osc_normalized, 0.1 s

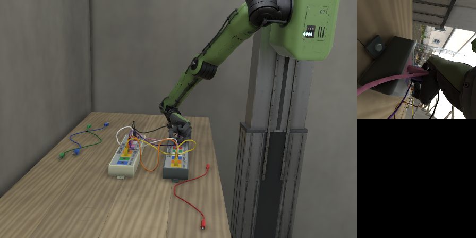R -81 -413 63, 82 -40 -41, 45 89 4, 1, tips 16 36 105, 18 57 108, 7 46 62, -10 43 55. Base. Camera 1293 -583 543, -96 12 -27, 11 99 4

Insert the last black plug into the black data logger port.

[0.025, 0.007, 0.002, -0.018, -0.067, -0.010, 1.00, 0.001, 0.016, -0.009, 0.006, -0.010, -0.012, 0.000, 0.000, 0.000, 0.000, 0.000, 0.000, 0.000, 0.000, 0.000]
